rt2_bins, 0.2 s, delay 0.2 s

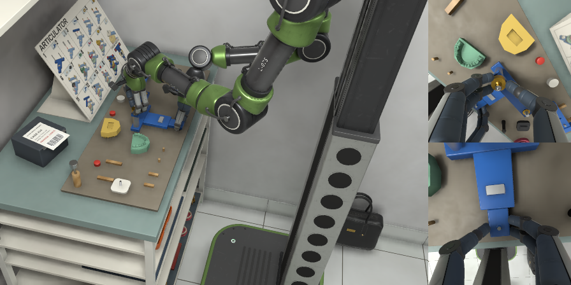R 396 -97 889, 21 1 -98, 1 -100 -1, 28, tips 0 -23 145, 12 22 145, -12 22 145. L 529 -46 964, 0 0 -100, 74 -68 0, 18, tips 0 18 144, 12 -18 146, -12 -17 146. Base. Camera 102 1089 1947, 10 -72 -68, -97 -21 8

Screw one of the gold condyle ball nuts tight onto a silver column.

0 128 128 128 128 128 128 229 128 128 128 128 128 128 128 128 128 127 128 128 127 128 41 253 128 127 127 128 129 128 128 128 128 128 128 128
